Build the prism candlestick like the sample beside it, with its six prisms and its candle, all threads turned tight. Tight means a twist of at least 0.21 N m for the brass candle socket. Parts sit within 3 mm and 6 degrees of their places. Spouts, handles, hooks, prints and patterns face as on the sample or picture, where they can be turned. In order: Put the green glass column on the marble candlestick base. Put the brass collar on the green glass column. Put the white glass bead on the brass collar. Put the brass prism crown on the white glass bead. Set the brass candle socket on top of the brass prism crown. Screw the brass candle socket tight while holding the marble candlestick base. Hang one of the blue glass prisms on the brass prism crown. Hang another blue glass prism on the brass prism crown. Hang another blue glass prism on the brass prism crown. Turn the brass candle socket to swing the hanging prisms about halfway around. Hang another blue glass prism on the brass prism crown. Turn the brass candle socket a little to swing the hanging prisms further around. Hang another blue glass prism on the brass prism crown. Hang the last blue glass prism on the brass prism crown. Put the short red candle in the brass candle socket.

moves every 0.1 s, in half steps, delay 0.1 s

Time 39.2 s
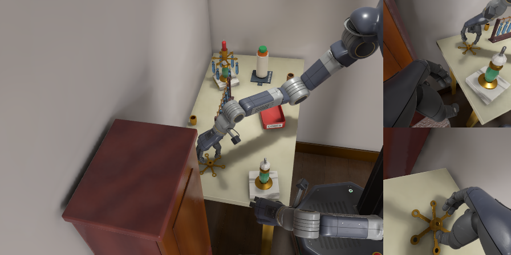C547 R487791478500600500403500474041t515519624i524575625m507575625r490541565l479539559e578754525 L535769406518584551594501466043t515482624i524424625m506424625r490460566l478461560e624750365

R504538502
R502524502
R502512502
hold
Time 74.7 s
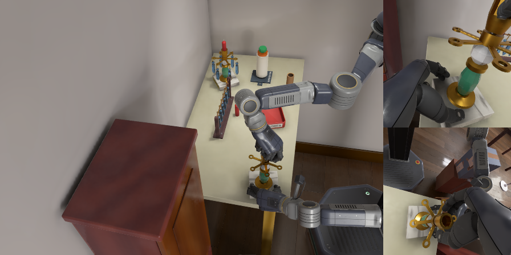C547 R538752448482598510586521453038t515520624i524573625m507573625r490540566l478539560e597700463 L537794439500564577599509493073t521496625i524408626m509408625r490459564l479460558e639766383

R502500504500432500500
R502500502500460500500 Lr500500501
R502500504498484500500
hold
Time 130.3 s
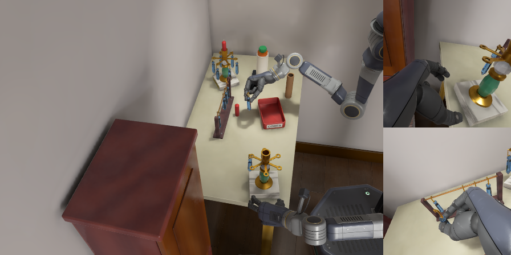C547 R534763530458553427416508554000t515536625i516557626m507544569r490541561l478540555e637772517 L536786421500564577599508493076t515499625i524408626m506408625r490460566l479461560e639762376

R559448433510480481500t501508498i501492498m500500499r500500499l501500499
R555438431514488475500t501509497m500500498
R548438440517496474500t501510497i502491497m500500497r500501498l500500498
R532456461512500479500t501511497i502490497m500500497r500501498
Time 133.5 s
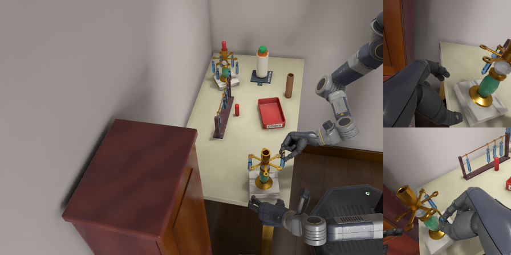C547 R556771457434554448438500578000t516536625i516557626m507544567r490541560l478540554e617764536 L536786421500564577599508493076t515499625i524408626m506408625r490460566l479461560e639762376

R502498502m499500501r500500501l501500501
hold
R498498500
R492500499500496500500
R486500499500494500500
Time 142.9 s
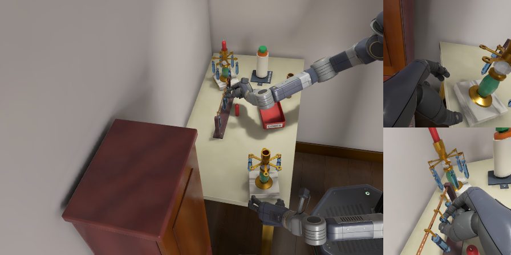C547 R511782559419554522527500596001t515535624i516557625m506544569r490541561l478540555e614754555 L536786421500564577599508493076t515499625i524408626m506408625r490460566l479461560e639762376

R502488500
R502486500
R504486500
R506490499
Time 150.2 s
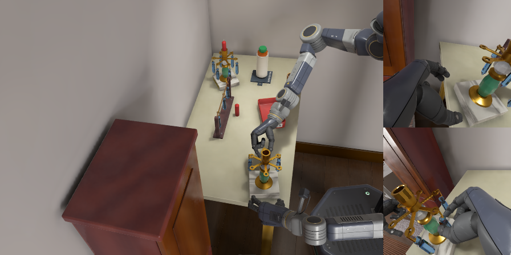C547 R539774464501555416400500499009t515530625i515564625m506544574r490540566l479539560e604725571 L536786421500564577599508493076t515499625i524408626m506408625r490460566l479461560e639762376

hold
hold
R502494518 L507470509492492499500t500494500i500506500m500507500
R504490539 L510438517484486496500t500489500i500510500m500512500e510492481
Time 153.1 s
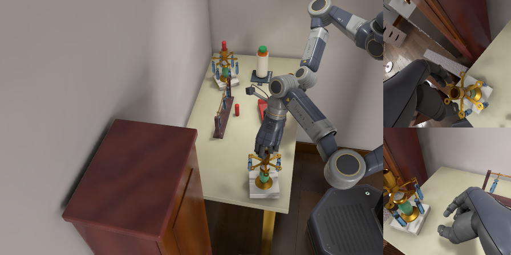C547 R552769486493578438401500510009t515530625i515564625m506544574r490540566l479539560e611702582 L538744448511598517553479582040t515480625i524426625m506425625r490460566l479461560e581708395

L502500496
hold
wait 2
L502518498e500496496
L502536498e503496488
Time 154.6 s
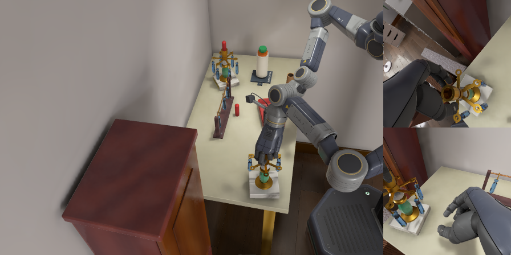C547 R552769486493578438401500510009t515530625i515564625m506544574r490540566l479539560e611702582 L538753448511598517553479582036t515478625i524428625m506427625r490460566l479461560e582706392

Lt501489498i499505499m500505498r500500499l500500499
Lt502474491i498510496m499509495r500500497l501500497
Lt504462483i497517493m499515492
Lt504465485i498517494r500500497l501499497
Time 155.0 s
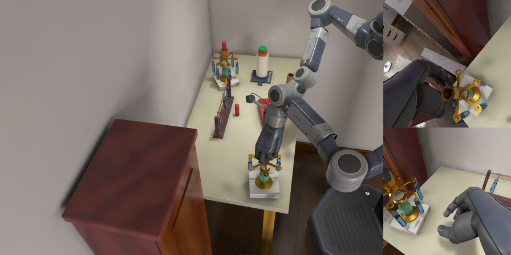C547 R552769486493578438401500511009t515530625i515564625m506544574r490540566l479539560e611702582 L538753448511598517553479582025t515472624i524433625m506432625r490460564l479461558e582706392

Lt504465484i498518494m500517493r500500497l501500497
Lr500500497l500500498
Lt504467485i497516494m500516493r500500497l500500498
L500498496502502500500t503468486i497515495r500500497l500500498
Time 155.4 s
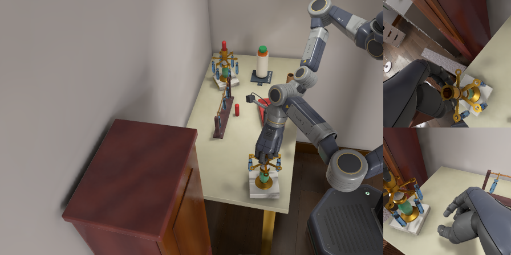C547 R552769486493578438401500511009t515530625i515564625m506544574r490540566l479539560e611702582 L538753448511598517553480582024t515471624i525434625m506432625r490460561l479461555e582706392

L500496498502506500500t503469487m499515494l500499498
L500496498500512500500t503469487m499514494r500499498l500499498e501484492
L500496498500518500500e501472488
L500496498502524500500l500499499
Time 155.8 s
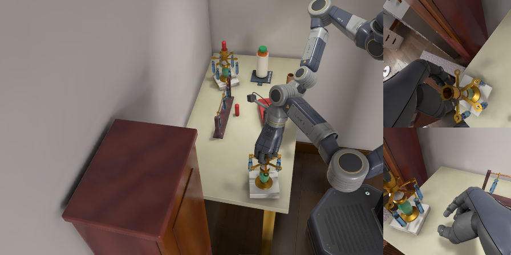C547 R552769486493578438401500510009t515530625i515564625m506544574r490540566l479539560e611702582 L538753448512598516558480579024t516472624i524433625m505432625r490460558l479460552e582705392

L500496498502530500500r499499499l500499499
L500496498502538500500
L500496500502544500500t498469487r500499499e509492475
L498496502502550500500
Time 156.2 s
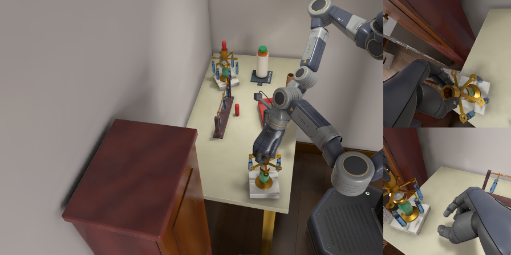C547 R552769486493578438401500510009t515530625i515564625m506544574r490540566l479539560e611702582 L538753448516598513576479562023t521472624i523433625m505434624r490459557l478459551e583703387

L500496502502558500500t494469487m501511496r500498499
L500496502502564500500
L502496502502566500500t490469487
L504496502502566500500
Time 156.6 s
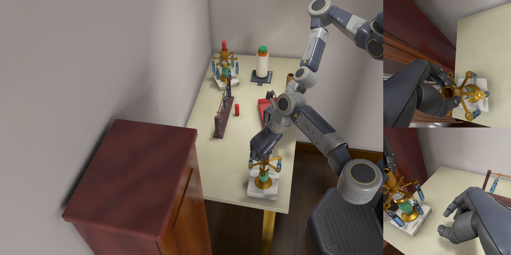C547 R551769486493578438401500510009t515530625i515564625m506544574r490540566l479539560e610702582 L537753448520598504595479524023t524471624i523433625m505434624r490457556l478459551e585703381

L504496502502566500500t488470487
L504496502502566500500
L504496502502566500500t486470487
L504498502502566500500e509510487
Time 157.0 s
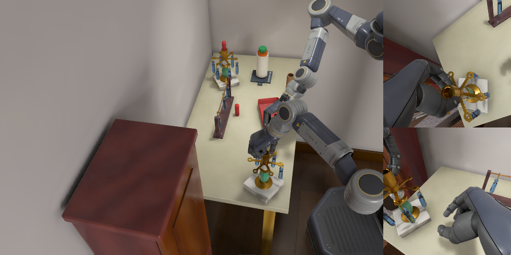C547 R552769486493578438401500510009t515530625i515564625m506544574r490540566l479539560e611702582 L537753448520598494595480477023t522471624i523433625m505434624r490457556l478459551e589705375

L504498502500566498500
L504498502500566498500t487470486
L504498502500566498500
L506498501500566498500e495508510
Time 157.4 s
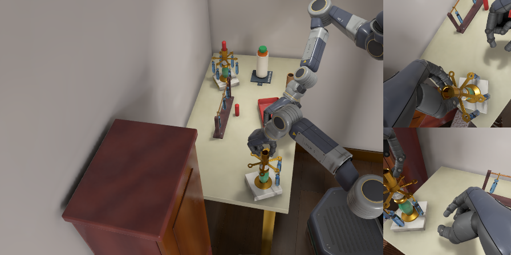C547 R552769486493578438401500510009t515530625i515564625m506544574r490540566l479539560e611702582 L537753448515598486573480435023t520471624i523433625m505433625r490457556l478459551e590708373

L506498501500568498500t488469486i499516495
L506498501500568498500
L506498501498566498500t489469486m501514495
L506498501498566500500e483498528
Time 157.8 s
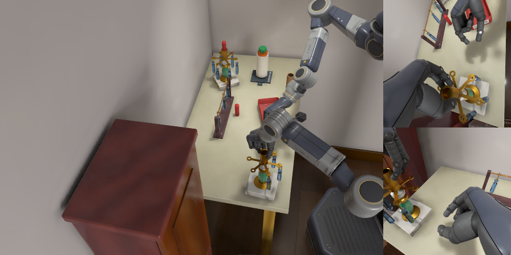C547 R552769486493578438401500511009t515530625i515564625m506544574r490540566l479539560e611702582 L537753448506598481533480408023t515471624i524434625m505431625r490457556l478459551e590710375

L506496501498566500500t493470487i499511497m501517494
L506496499498566498500
L506498499498562498500t494472487i498509497m501517493
L506498499498556500500t494473488i498507497e483486532
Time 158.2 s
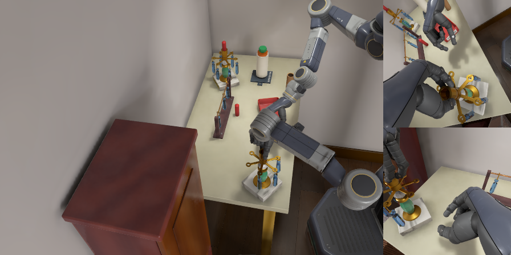C547 R551769486493578438401500511009t515530625i515564625m506544574r490540566l479539560e611702582 L538753449497598481487480403022t513470624i525438624m505430625r490457556l478459551e587711380

L506498497496548500500m502515495
L504496496496542500500m502517494e487480527
L504496498498536500500t494472487i498509497m502518493
L502498498498528502500t495471487i498510497
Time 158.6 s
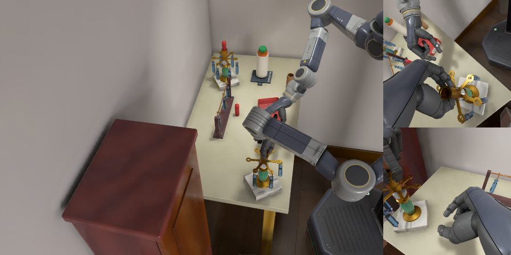C547 R552769486493578438401500511009t515530625i515564625m506544574r490540566l479539560e611702583 L538753448491598483455480413022t513470623i524437624m505430625r490457556l478459551e584708385

L504496498498522502500
L504496498498516500500
L504498498496508500500
L502498498496500502500
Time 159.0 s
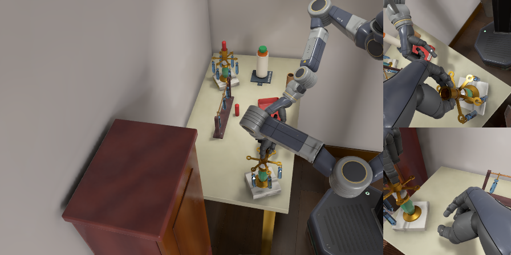C547 R552769486493578438401500510009t515530625i515564625m506544574r490540566l479539560e611702582 L538753448488598484444480420022t513470624i524437624m506430625r490457556l478459551e583707388

L502498498498498502500
hold
hold
hold
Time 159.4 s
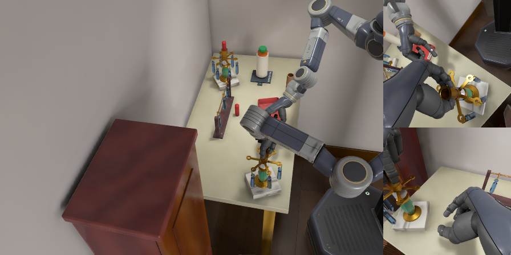C547 R552769486493578438401500510009t515530625i515564625m506544574r490540566l479539560e611702582 L538753448488598484445480419022t513470623i524437624m506430625r490457556l478459551e583707388

Lt496471488i498508498m500517494
hold
hold
Lt497482494i499505498m500511497
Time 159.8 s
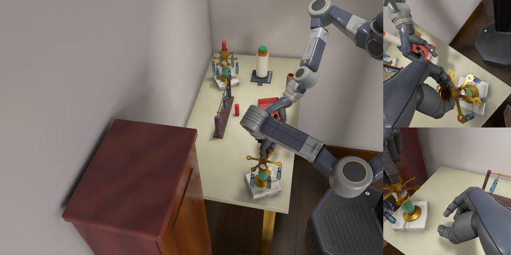C547 R552769486493578438401500510009t515530625i515564625m506544574r490540566l479539560e611702582 L538753448488598484445480419022t513470624i524437624m506430625r490457556l478459551e583707388

Lt499497499i500501499m500502499
Lt500501500i500499500m500499500
Lt500502500i500498500m500497500
Lt499503499i500497500m500497500
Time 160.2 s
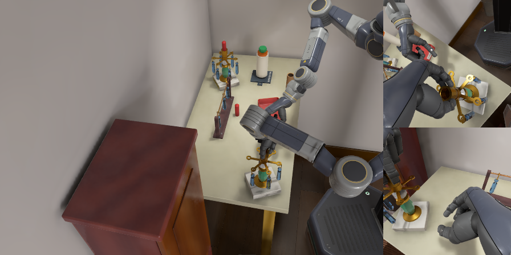C547 R552769486493578438401500510009t515530625i515564625m506544574r490540566l479539560e611702582 L538753448488598483445479419025t514472624i524436624m506428625r490457556l478459551e583707388

L502498498t500508500i500493500m500494500r500501501l500501501
Lt501508500i500491501m500494500r500501502l501502503
Lm500498500r500502506l501502505
Lt501502501m500502500r500501504l500501503
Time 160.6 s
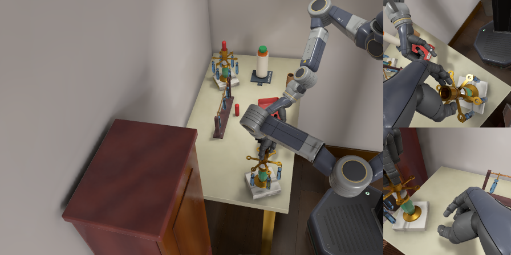C547 R552769486493578438401500510009t515530625i515564625m506544574r490540566l479539560e611702582 L538753448488598483445479419040t514480624i524427625m506422625r490458558l478460553e583707388

Lm500504500r500501507l500500502
Ll500500502
Lr500501503
Li499500500r500500501
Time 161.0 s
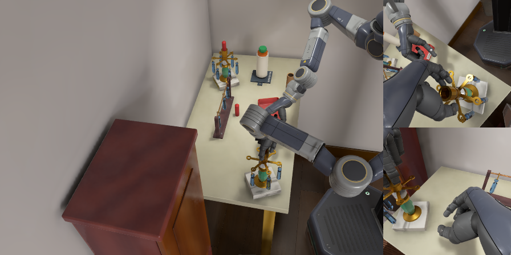C547 R552769486493578438401500510009t515530625i515564625m506544574r490540566l479539560e611702582 L538753448488598483445479419040t514481625i524426625m506426625r490460565l478461557e583707388

Lr500500501l500500502
hold
hold
Ll501500501
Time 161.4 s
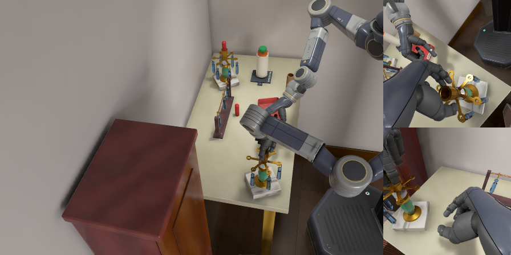C547 R552769486493578438401500510009t515530625i515564625m506544574r490540566l479539560e611702582 L538753448488598483445479419040t514481625i523426625m506426625r490460566l478461558e583707388

hold
hold
hold
hold
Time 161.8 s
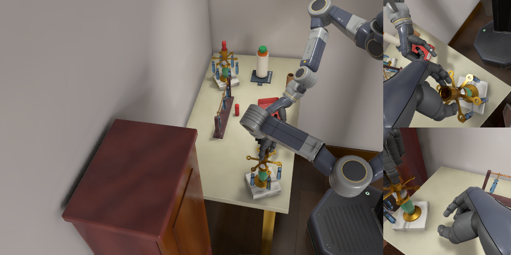C547 R552769486493578438401500510009t515530625i515564625m506544574r490540566l479539560e611702582 L538753448488598483445479419040t514481625i523426625m506426625r490460566l479461559e583707388

hold
hold
hold
hold
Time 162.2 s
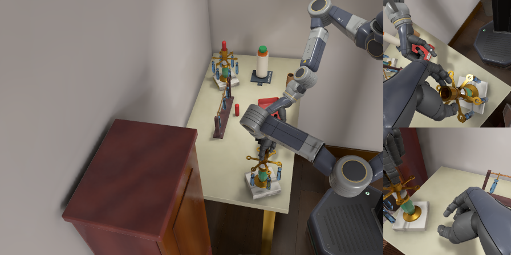C547 R552769486493578438401500510009t515530625i515564625m506544574r490540566l479539560e611702582 L538753448488598483445479419040t514481625i523426625m506426625r490460566l479461559e583707388

hold
hold
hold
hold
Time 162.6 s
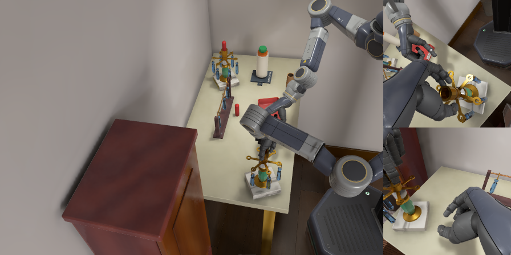C547 R552769486493578438401500510009t515530625i515564625m506544574r490540566l479539560e611702582 L538753448488598483445479419040t514481625i523426625m506426625r490460566l479461559e583707388

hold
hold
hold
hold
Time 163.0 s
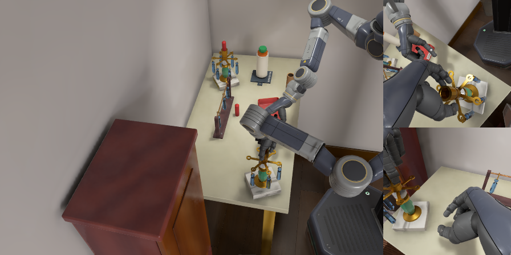C547 R552769486493578438401500510009t515530625i515564625m506544574r490540566l479539560e611702582 L538753448488598483445479419040t514481625i523426625m506426625r490460566l479461559e583707388

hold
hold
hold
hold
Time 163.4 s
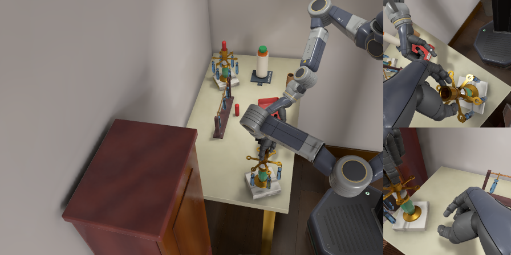C547 R552769486493578438401500510009t515530625i515564625m506544574r490540566l479539560e611702582 L538753448488598483445479419040t514481625i523426625m506426625r490460566l479461559e583707388

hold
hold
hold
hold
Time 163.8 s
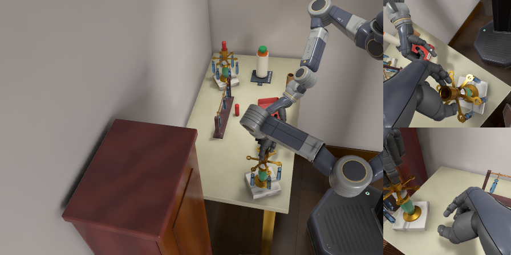C547 R552769486493578438401500510009t515530625i515564625m506544574r490540566l479539560e611702582 L538753448488598483445479419040t514481625i523426625m506426625r490460566l479461559e583707388

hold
R495500506500508500500 L506476497
R489500511498518500500 L513458491e501476490
R482500518496526500500 L537470469
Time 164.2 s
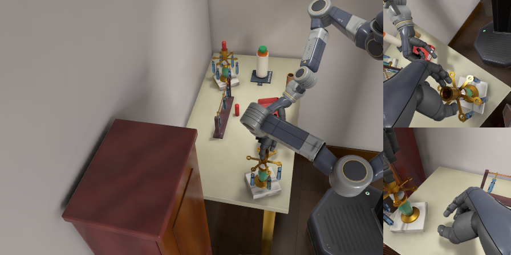C547 R550769487491578438401500515009t515530625i515564625m506544574r490540566l479539560e611703583 L538749448488598483445479419040t514481625i523426625m506426625r490460566l479461559e583706388

R478500524496532502500e510544499 L561496448
R476502524496534502500e507546495 L569520436
R476500524496536502500e503548490 L569534436
R475502526498536502500e501548488 L568544440
